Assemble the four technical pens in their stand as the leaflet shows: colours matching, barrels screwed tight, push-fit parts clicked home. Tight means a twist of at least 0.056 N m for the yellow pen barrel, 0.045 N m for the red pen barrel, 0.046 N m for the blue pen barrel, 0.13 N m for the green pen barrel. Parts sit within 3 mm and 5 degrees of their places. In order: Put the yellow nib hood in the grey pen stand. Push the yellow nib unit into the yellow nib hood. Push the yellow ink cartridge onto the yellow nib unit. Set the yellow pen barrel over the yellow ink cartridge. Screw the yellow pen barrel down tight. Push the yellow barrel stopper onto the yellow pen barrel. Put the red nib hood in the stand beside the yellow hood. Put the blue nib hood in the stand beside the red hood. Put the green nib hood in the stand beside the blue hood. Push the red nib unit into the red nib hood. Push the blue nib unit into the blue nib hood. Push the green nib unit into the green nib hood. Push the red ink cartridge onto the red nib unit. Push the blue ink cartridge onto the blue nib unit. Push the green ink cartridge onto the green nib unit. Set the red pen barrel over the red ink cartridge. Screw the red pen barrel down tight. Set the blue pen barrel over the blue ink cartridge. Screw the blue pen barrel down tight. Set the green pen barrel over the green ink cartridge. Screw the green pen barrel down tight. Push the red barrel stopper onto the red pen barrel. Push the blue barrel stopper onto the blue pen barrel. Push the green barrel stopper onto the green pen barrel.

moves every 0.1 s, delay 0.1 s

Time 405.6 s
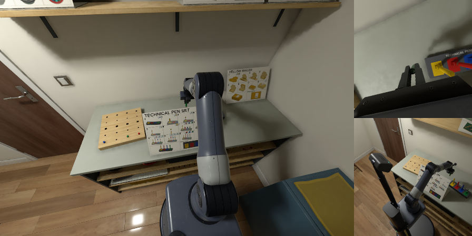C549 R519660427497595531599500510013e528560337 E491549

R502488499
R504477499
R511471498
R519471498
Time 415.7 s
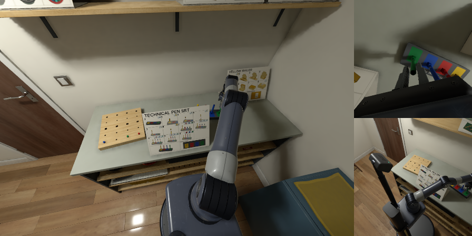C549 R590667424500600500429500430023e563586346 E491549

R500499499500448500500
R500499499500449500500
R500499499500449500500
R500499499500449500500
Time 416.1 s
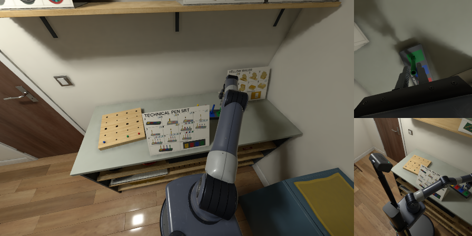C549 R590667424500600500509500400023e563586346 E491549

R500499499499449500500
R500499499499450500500
R499500499500449500500
R499499498500449500500
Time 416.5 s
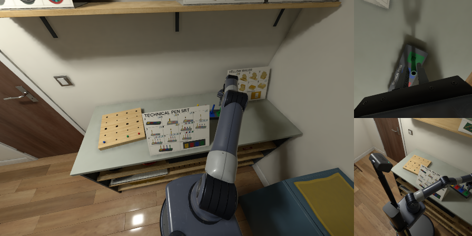C549 R590667424500600500577500436023e563586346 E491549

R500499499500449500500
R500499499500449500500
R500499499499449500500
R500499499500449499500
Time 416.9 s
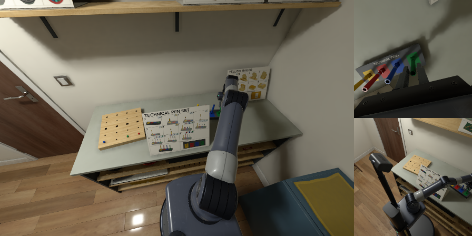C549 R590667424500600500600500508023e563586346 E491549

R500499499500449500500
R499498499500449500500
R500499499500449500500
R500499499499449499500
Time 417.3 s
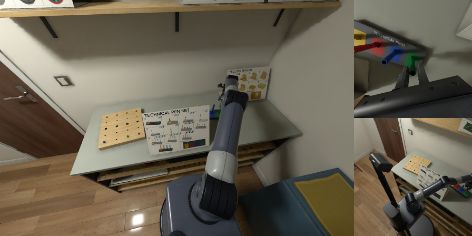C549 R590667424500600500565500576023e563586346 E491549

R500500499500449499500
R499500499500449500500
R500499499499449500500
R500499499499449500500
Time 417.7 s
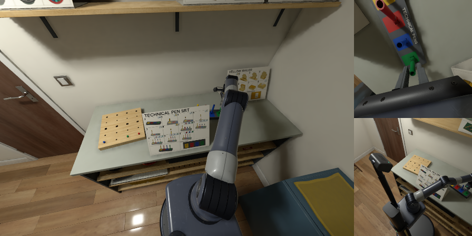C549 R590667424500600500493500600023e563585346 E491549

R499499499500448500500
R500499499500449500500
R500499499500452500500
R500499499500471500500
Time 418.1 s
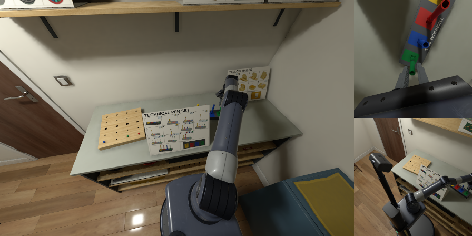C549 R590667424500600500425500566023e563586346 E491549

R500499499500490500500
hold
R500499499500501500477
hold
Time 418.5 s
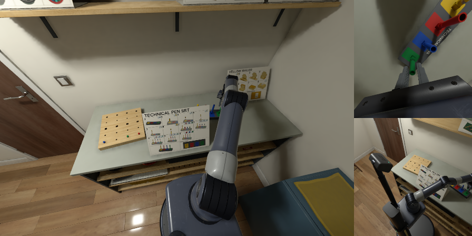C549 R590667424500600500414500552023e563586346 E491549

R499499499500500500500
hold
R500499499500501500500
R500500499500508500500
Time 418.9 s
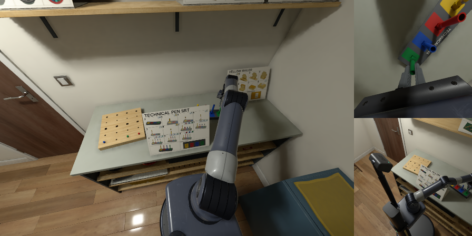C549 R590667424500600500415500552013e563586346 E491549

R500500499501517500500
R500500499501532500500
R500500499501547500500
R499500499501552500500
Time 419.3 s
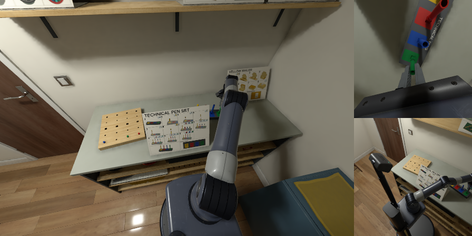C549 R590667424500600500440500580013e563586346 E491549

R499500499501553500500
R499500500501553500500
R500500500501554501500
R500500500501554501500
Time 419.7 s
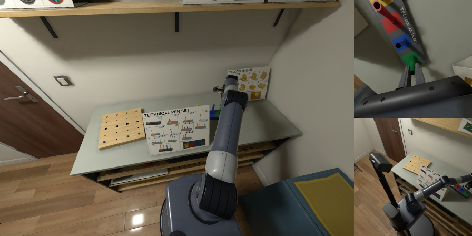C549 R590667424501600500517500599013e563586346 E491549

R500500500501553500500
R499500500501553500500
R499500500501554500500
R500500501502553500500
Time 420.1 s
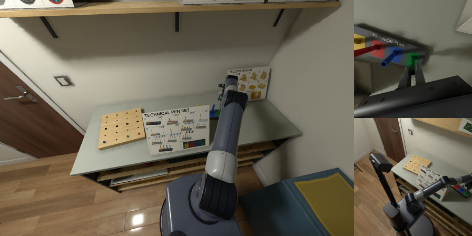C549 R590667423500600499583500555013e563586346 E491549

R500500501502554500500
R500500501502554500500
R500500501502553500500
R500500501502553499500
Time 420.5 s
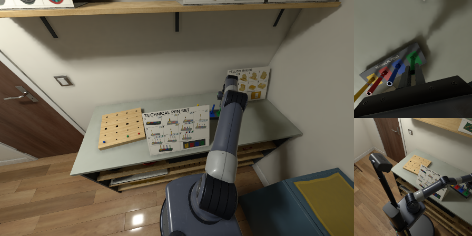C549 R590667423500600499597500477013e563586347 E491549

R501500501501554499500
R501500500502553500500
R501500500502553499500
R501500500501554499500
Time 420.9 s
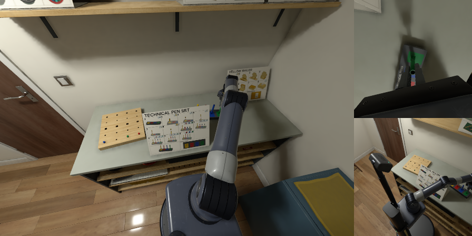C549 R590667423499600500550500413013e563586346 E491549

R501500500501554499500
R501500500501553499500
R501500500501554499500
R501500499501554499500
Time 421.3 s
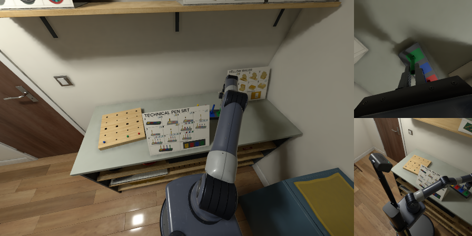C549 R590667424500600499481499402013e563586346 E491549

R501500499501553499500
R501499499501553499500
R501499499500554500500
R500499499500554500500
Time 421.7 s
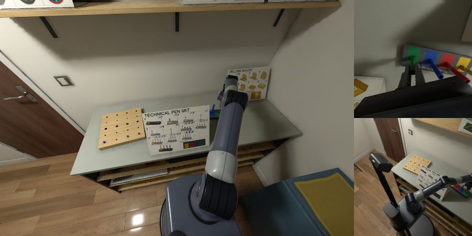C549 R590667424500600500415500447013e563586346 E491549

R500500499500550499500
R500499499500531499500
R500499499500511500500
hold
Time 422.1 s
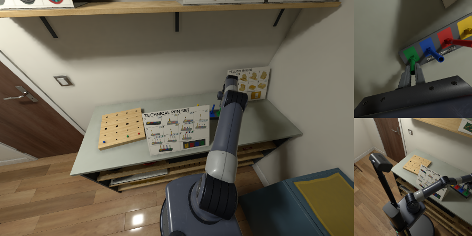C549 R590667424500600500401500511013e563586346 E491549

hold
R500499499500500499510
hold
hold
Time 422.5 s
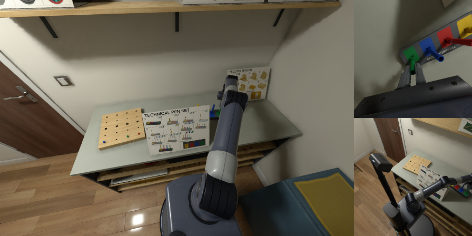C549 R590667424500600500401500513019e563586346 E491549

hold
R499499499501496500500
R499499499500478500500
R500499499500459500500
